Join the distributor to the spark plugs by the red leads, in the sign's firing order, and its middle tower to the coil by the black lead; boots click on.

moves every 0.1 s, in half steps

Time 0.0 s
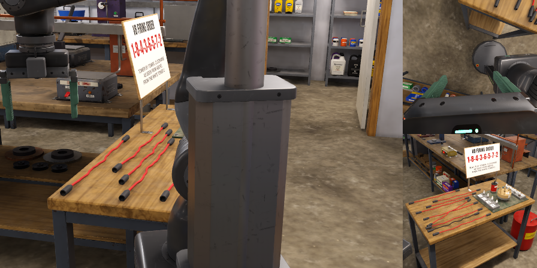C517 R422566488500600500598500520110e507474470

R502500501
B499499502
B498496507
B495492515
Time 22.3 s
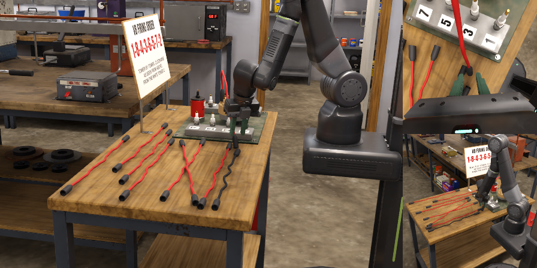C517 R531629666493596526596500527029e565487644

R497540512499510493500
R500534509
R502518505500502500500
hold
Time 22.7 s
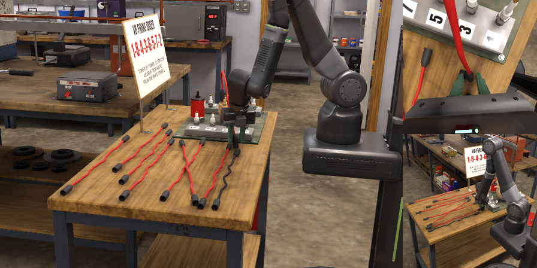C517 R531637668497597526597497523029e556493645

hold
hold
R502500501500500500472
hold
hold
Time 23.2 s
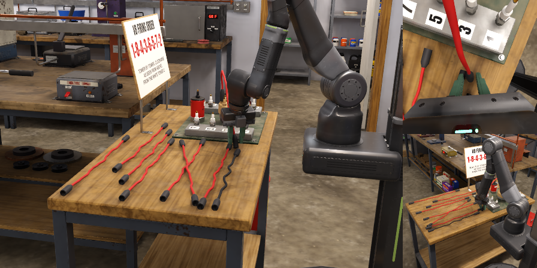C517 R530637668497597526598497522027e556493645

hold
hold
hold
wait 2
R499472506502498501500
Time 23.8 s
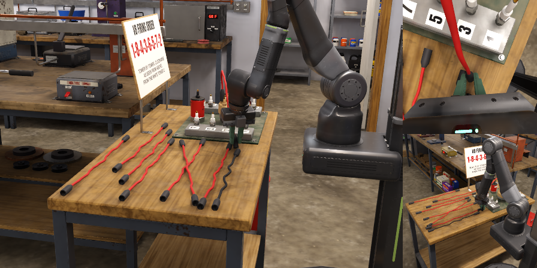C517 R530637668497597526598497522017e556493645

R497444516503498499500
R500432541500494491500
R503434564497488481500
R506444581491480474500
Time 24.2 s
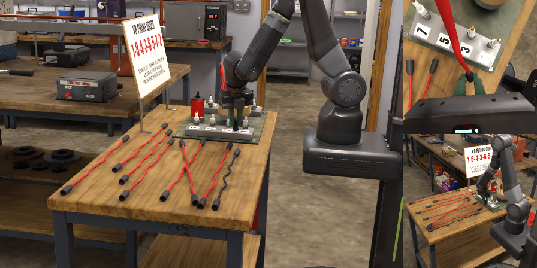C517 R530622678504597524595489529017e568485650

R510454592486474472500
R511462594481468474500
R512464592475462478500
R509464589471456485500
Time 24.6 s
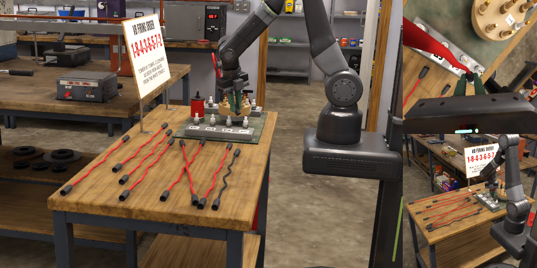C517 R532615696516598512584480551017e572484663

R506464586469450491500
R504464582468444497500
R502464581471438502500
R501466583471434507500
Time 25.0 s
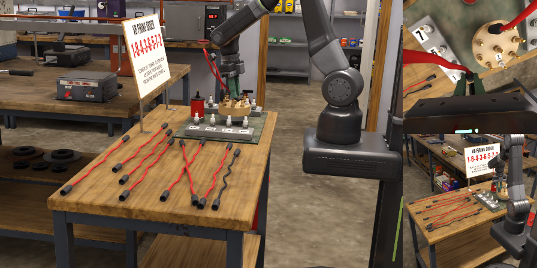C517 R533607714516599496554495584017e574484674

R501468583470432509500
R502474581469432511500
R503480580470432513500
R500486581470432520500
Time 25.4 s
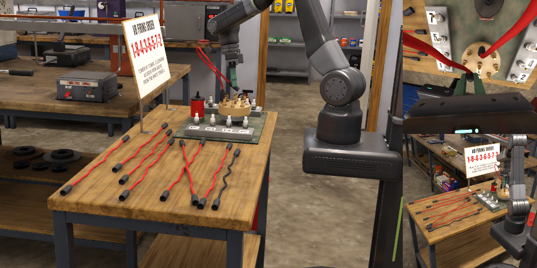C517 R533601735514597478499522597017e572489687

R498492580467434525500
R494500580467440531500
R487508581466444538500
R484514582469450546500
